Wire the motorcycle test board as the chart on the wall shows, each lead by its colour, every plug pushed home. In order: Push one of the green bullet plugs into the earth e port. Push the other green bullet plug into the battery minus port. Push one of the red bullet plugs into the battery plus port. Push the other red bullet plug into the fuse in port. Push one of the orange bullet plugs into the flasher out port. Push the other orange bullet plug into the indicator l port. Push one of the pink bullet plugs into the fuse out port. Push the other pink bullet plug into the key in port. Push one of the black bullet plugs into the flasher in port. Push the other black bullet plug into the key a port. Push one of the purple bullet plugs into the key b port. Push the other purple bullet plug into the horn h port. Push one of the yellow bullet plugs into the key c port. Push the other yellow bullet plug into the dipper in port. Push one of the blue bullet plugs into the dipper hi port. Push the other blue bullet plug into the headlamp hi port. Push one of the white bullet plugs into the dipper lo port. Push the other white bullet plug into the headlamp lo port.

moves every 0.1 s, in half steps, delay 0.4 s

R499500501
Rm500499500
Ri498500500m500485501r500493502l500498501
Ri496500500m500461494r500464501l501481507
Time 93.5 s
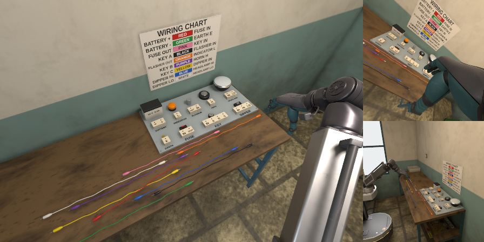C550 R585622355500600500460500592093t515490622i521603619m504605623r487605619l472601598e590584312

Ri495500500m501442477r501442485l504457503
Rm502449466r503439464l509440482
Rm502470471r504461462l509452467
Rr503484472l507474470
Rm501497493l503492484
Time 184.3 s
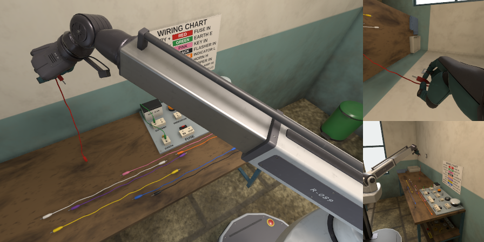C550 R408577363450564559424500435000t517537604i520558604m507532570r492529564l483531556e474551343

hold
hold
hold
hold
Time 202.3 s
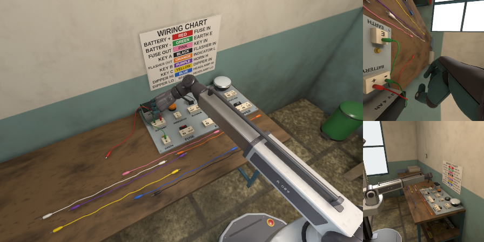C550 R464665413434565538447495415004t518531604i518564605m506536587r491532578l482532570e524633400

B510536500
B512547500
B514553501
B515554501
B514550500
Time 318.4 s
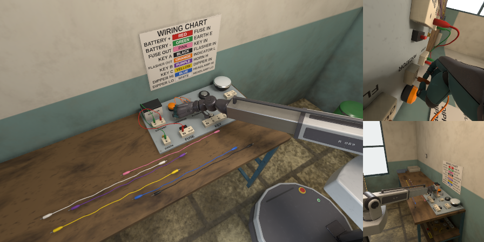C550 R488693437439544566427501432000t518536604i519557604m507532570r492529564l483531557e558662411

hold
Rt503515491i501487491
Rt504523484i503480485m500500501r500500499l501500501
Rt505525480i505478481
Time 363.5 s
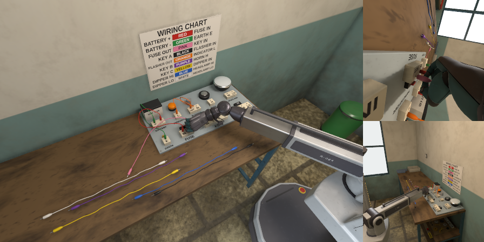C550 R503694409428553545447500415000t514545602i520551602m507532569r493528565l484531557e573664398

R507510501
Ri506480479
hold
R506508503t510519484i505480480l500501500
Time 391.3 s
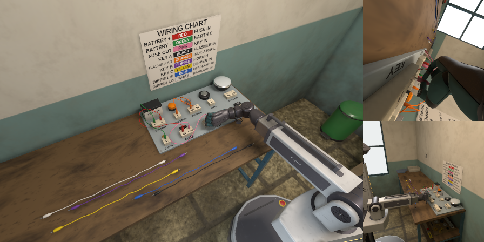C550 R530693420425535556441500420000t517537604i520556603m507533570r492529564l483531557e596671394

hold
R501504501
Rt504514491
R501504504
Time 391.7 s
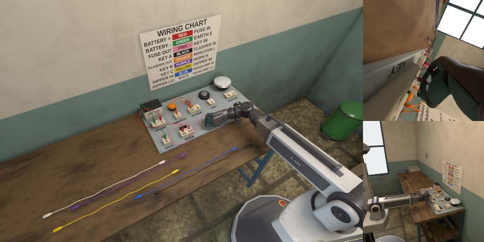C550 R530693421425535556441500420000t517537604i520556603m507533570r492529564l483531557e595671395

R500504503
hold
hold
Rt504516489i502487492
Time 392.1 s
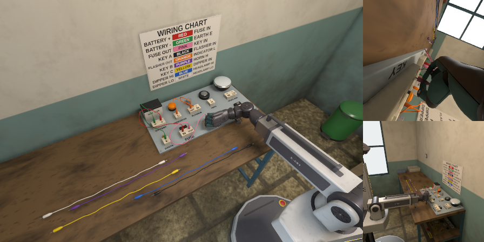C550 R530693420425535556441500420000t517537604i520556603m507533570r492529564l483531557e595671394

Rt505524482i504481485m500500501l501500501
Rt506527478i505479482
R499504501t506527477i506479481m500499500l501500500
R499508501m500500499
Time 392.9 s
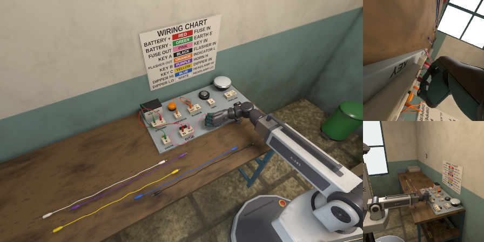C550 R530694421425535556441500420000t517538605i519556603m507533571r492529564l483531557e595671395

R497518503
R496518504t505526478i506478480
R496518504
hold
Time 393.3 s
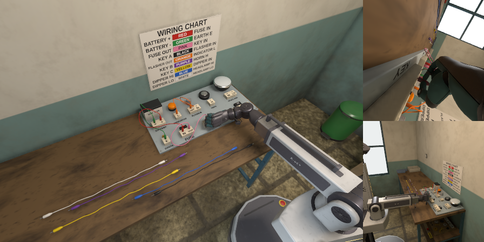C550 R530695421425535556441500420000t517538604i519556603m507533570r492529564l483530557e595673395

hold
hold
R497508503t506523483i505480483r500500498
R500502500499500499500t505519487i504483487m500499499l500501499
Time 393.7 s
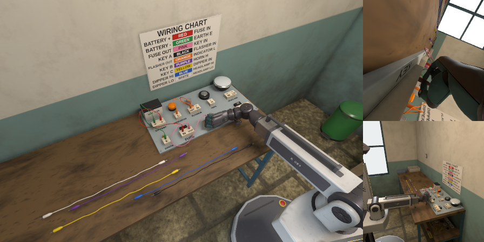C550 R530696421425535556441500420000t515538604i519556603m507533570r492529564l483530557e595673395

R500500500493500490500t505514490i503487490
R499498501487500482500t504510494i502491494
R499496501483500477500t504508495i502493495l501500500
R499494501482500476500t503507496i501494497l501500501
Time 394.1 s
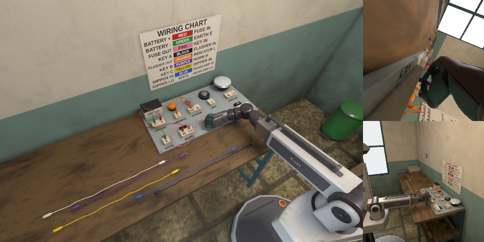C550 R530696421425535556440500420000t515538604i519556604m507533570r492529564l483530557e595673395

R499496501487500484500t502505497i500495497m500501501
Rt501504497i499496498m500501503r499501501l501500503
Rm500501504r499501502l501500504
Rm500500504r499501502l501500504
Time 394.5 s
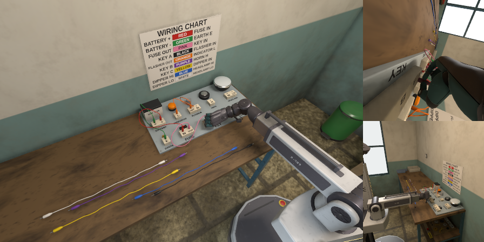C550 R530696420431551551440500420000t516537605i521556604m507532569r492529563l483531556e593668396

Rt500504498i500497499m500500502l501500502
Rt500501499i500499499m500500499r500500499l500500499
Rt500499500i500501500m500500498r500500498l500500498
Rm500500498
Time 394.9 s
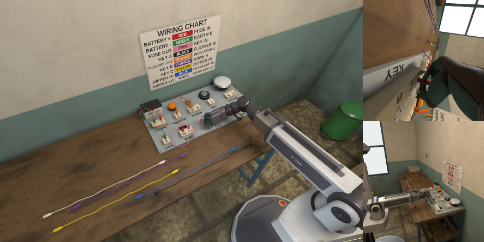C550 R530696420433556549441500420000t517537605i519556604m507533573r492529566l483531559e591665398

Rt500499500
R500500503t500499500i500501501
Rt500496501i499503501
Rt499493499i498509501m500501503r500500503l500500502
Rt500494499i498509501m499502506l501499506
Rt500499499i499505501m499502507r500499507l501499508
R503498500t501501500i500500499m499502509r500499507l500501506
R511494494499500499500i500498500m500502506r499500505l500501505
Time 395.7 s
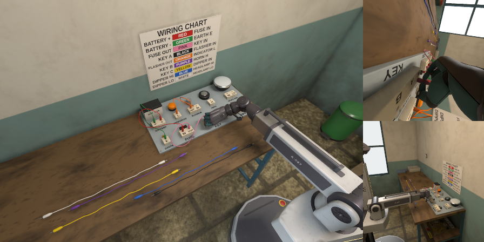C550 R530695420433556549441500420000t517534605i519558604m507533571r492529565l482531557e591665398

R523484486497500497500m500501503r499501503
R531460480496500493500i500499500m500501503r500501502l500501502
R532436479494500492500r500501502l500501502
R524426484493500490500r500501502l500501502
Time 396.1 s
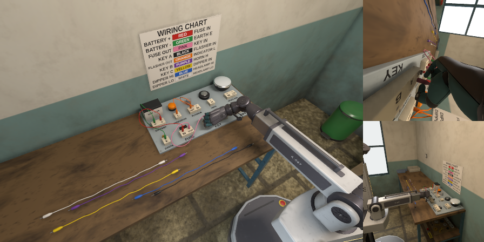C550 R530695420433556549440500420005t517530604i518566605m506535580r492529573l482531564e591665398

R514434491491500492500m500501502l500501502
R507460499r500501502l500501502
Rm500500502
R500498503500500500500
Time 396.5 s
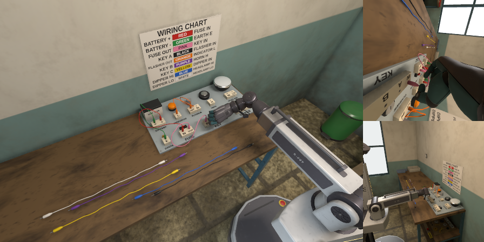C550 R537685415436561547440500420004t518531604i518565605m506536584r492530576l482532567e595656394

Rl500500502
R499500499499502499500m500500501
R490500487497512494500
R479496473493524487500
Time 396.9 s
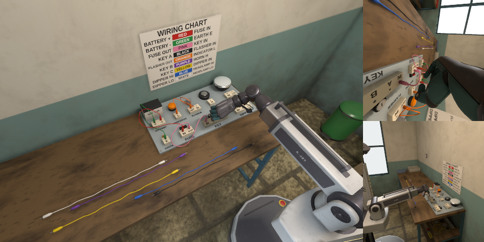C550 R538678414438564546440500420005t518531604i518565605m506536585r492531578l482533569e596648394

R469494458487534482500
R465492451484542482500
R463490446482546482500
R463490446479546484500
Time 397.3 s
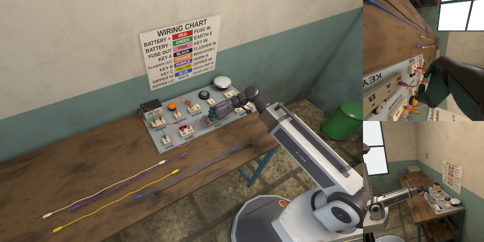C550 R536678413443567548436501424004t518531604i518564605m507536587r492531578l482532571e594647392

R462492445477546486500
R462492445476546487500
R460494444475548489500
R459494442473548490500
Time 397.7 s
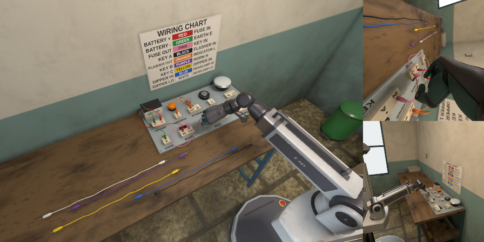C550 R529677402470580553415503447004t518531604i518564605m507536587r492531579l482532571e584641377

R457496438472548492500
R456498436472546494500
R455500435472546497500
R452500432472548500500
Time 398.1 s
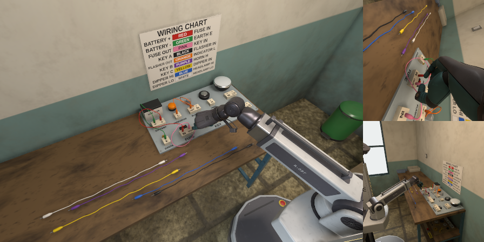C550 R523676391492589545403505474004t518531604i518564605m507536587r492531579l482532571e571636364

R452502429472548503500
R450506428472548506500
R449514424472548509500
R443520418473550510500
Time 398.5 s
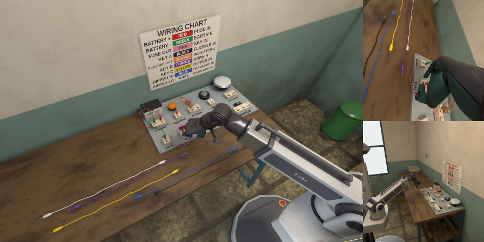C550 R513676376510596526401508508004t518531604i518564605m507536587r492531579l482532571e557632353

R442526414475548511500
R439532411476546513500
R440538412476546516500
R442544414477546517500
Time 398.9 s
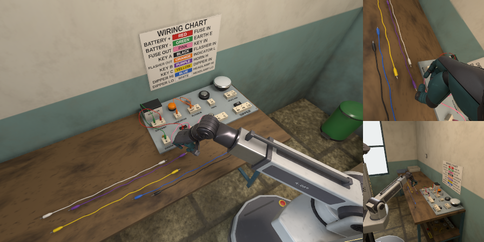C550 R501678357510599499411510545004t518531604i518564605m507536587r492531579l482532571e546632342

R449556424480544517500
R457566435483540517500
R472562455487530513500
R484550476492520509500
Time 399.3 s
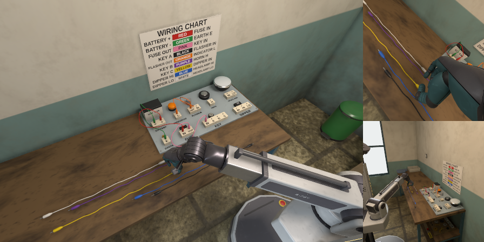C550 R487686337497598480431512571004t518531604i518564605m507536587r492531579l482532571e535638327

R493532490494512506500
R497514497
R500504500
hold
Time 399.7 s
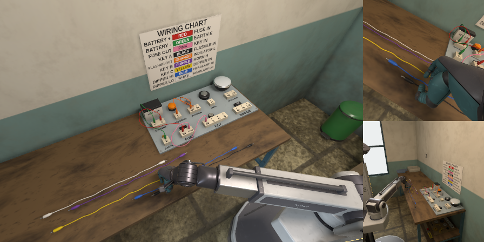C550 R478699324481594473450514585004t518531604i518564605m507536587r492531579l482532571e530650314

hold
hold
hold
hold
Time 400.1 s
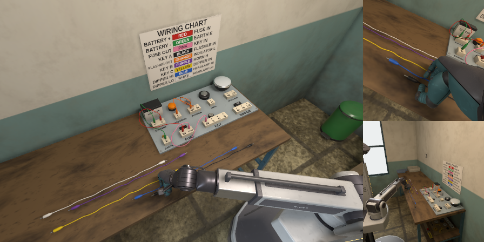C550 R477702323479594472453515587004t518531604i518564605m507536587r492531579l482532571e529655312

R500498503
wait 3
R486510492504500504500
R470524482508500506500
R472536483508500506500
R484538493
R496530499
R500520500
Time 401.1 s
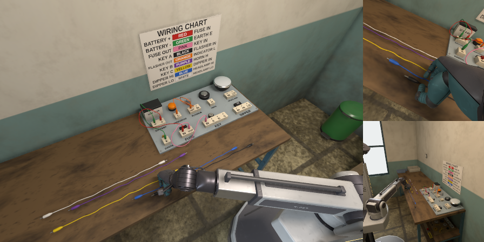C550 R476703322478594473452513587004t518531604i518564605m507536587r492531579l482532571e529655311

R500516500500500500500t500502499i500499501
Rt500505499i499502502
R501512499t500505500
hold
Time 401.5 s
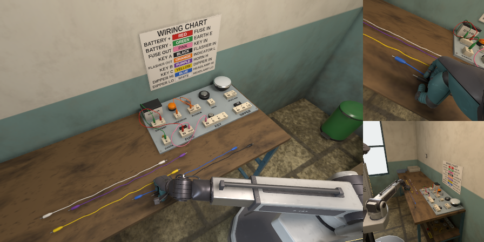C550 R472710320475594477452508587004t518531604i518564604m507536587r492531579l482532571e525662308

Rt499503501
Ri499503503
Rt499503500
hold
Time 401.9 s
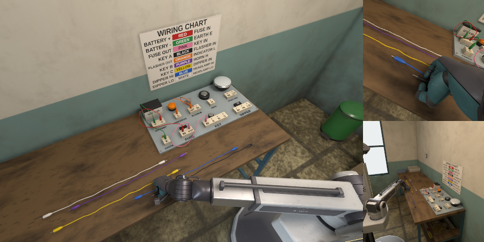C550 R472710320475594478452507587001t518534603i519563602m507536587r492531579l482532571e525663307

Ri499503503
Rt500502501
hold
hold
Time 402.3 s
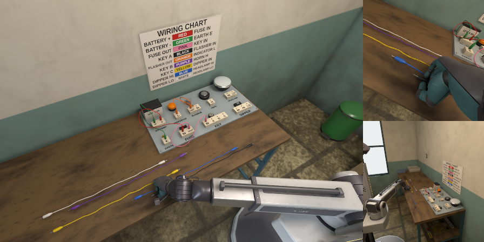C550 R472710320475594478452508587000t518536604i518564602m507536587r492531579l482532571e525663307

hold
hold
Rt500498500i500502503r500500499
Rt500501499i500499502m500499497r500499497l501499498
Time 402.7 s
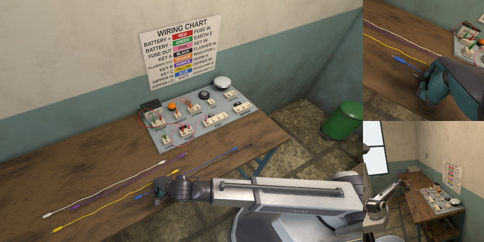C550 R472710320475594478452507588000t518538603i518564602m507536587r492531579l482532571e525663307

Rt500502498i500498501m500498496r500499496l502499496
Rt500503499m500498496r500499496
Rm500498496r500499496l502499496
Rm500498496r500499496l501499496
Ri500499502m500499496r500499496l501499496
Rm500499496r500499496l501499496
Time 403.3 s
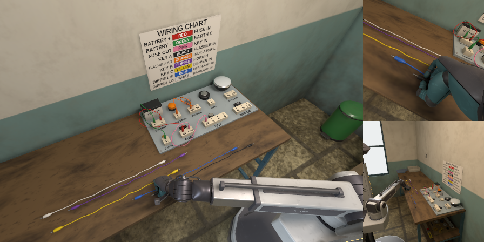C550 R472710320475594478452507588000t518538602i519563602m507535585r492531576l482532569e525663307

Rt500502499m500499496r500499496l501500496
Rm500499496r500499496
Rm500499496r500499496
Rt500504498i500496501m500500496r500500496l500501499
